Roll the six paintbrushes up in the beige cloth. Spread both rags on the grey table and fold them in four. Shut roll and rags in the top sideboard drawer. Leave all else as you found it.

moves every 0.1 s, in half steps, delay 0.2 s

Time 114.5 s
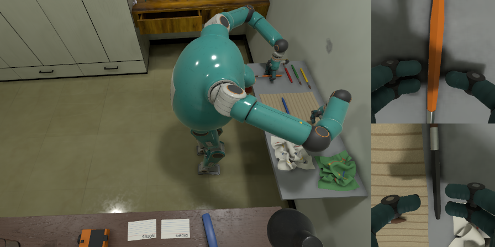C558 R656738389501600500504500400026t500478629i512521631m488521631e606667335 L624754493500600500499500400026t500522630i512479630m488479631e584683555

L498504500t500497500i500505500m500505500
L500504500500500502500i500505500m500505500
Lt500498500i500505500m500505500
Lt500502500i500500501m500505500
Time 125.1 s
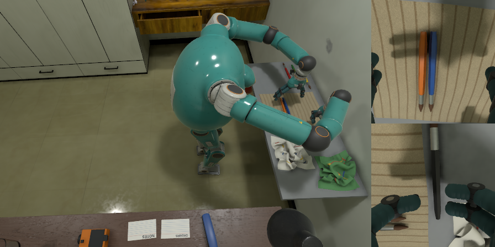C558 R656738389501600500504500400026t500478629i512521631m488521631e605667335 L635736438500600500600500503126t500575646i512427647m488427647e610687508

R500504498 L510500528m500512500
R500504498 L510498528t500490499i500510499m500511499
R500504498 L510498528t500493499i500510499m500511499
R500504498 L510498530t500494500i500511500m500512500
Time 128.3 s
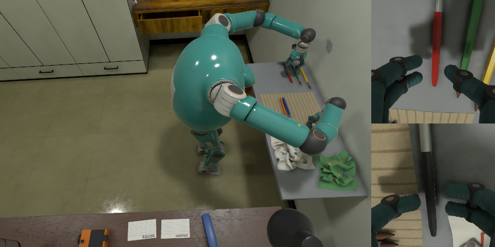C558 R656748387501600500503500400026t500478629i512521631m488521631e605672334 L653739493499600500600501505026t500522645i512479647m488479646e597682542

L504510510
hold
R500500500
hold
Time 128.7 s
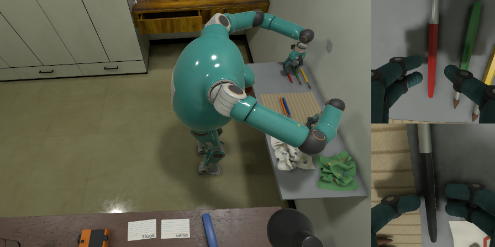C558 R656750387500600500503500400026t500478629i512521631m488521631e605673335 L654742496500600500600500506026t500522645i512479647m488479646e596683543

hold
R500504498
R500506496
R500506494
R500506494
R500506496
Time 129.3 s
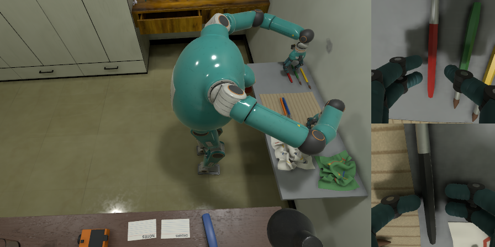C558 R656751386500600500503500400026t500478629i512521631m488521631e605674335 L654742496500600500600500506026t500522645i512479647m488479646e596683543

R500506496
R500504496
R500500500i500501500m500501500
hold
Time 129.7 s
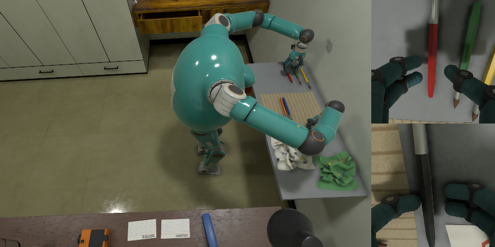C558 R656752385500600500503500400025t500478629i512520631m488520631e604674334 L654742496500600500600500506026t500522645i512479647m488479646e596683543

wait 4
Rt500503500i500497500m500496500
Rt500505500i500495500m500495500
Ri500495500m500495500
Rt500503500i500495500m500495500
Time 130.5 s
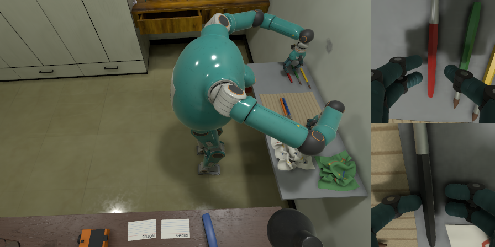C558 R656752385500600500503500400023t500479629i512520631m488520631e604674334 L654742496500600500600500506026t500522645i512479647m488479646e596683543

Rt500503500i500495500m500495500
Ri500495500m500495500
Rt500503500i500495500m500495500
Rt500499500i500495500m500498500
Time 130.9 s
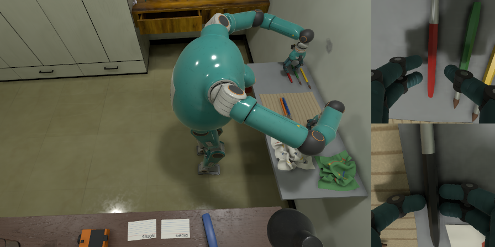C558 R656752385500600500503500400013t500484630i512514631m488514631e604674334 L654742496500600500600500506026t500522645i512479647m488479646e596683543

Rt500501499i500499499m500499499
R500502500t500503497i500499498m500498498
hold
R500502498t500504498i500498499m500497499
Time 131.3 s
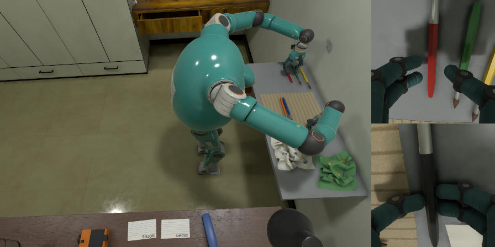C558 R656752385500600500503500400011t500483630i512511631m488512631e604674334 L654742496500600500600500506026t500522645i512479647m488479646e596683543

R500502498
R500504500
Rt500503499
hold
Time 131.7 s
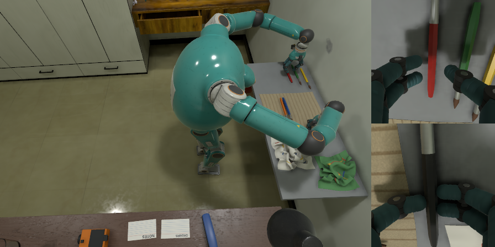C558 R656752385500600500503500400010t500484629i512512630m488511630e604674334 L654742496500600500600500506026t500522645i512479647m488479646e596683543

R500502500
hold
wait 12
R500494500
R500486500
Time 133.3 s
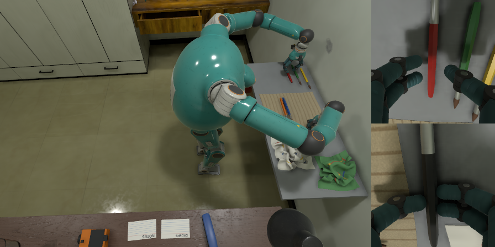C558 R656752385500600500503500400010t500484629i512512630m488511630e604674334 L654742496500600500600500506026t500522645i512479647m488479646e596683543

R500480500
R498480502500502500500
R496478506500510500500
R494474512500518500500
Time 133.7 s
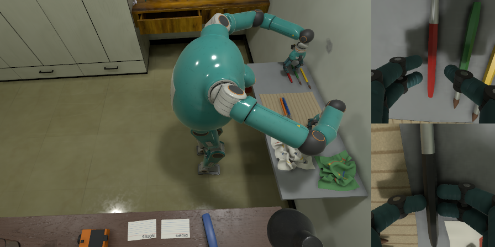C558 R656750385500600500503500400010t500484629i512512630m488511631e604673334 L654742496500600500600500506026t500522645i512479647m488479646e596683543

R492474516500522500500
R490478520500524500500
R488482522498526500500
R486488524498526500500
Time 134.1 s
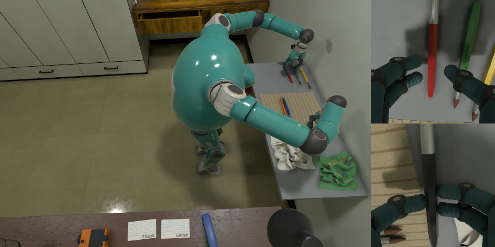C558 R654745388500600500492500400010t500484629i512512630m488511631e605670334 L654742496500600500600500506026t500522645i512479647m488479646e596683543

R482494526500528500500
R482498526500528500500
R480498528500528500500
R480500530500530500500
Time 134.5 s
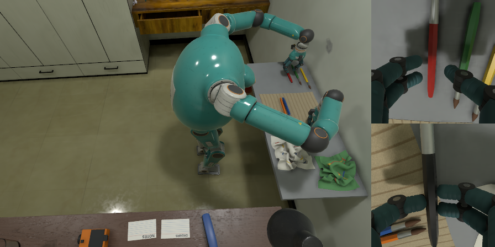C558 R651742393500600500472500404010t500484629i512512630m488511631e605670335 L654742496500600500600500506026t500522645i512479647m488479646e596683543

R477500532500530500500
R478500530500530500500
R478500530500532500500
R477500532500532500500
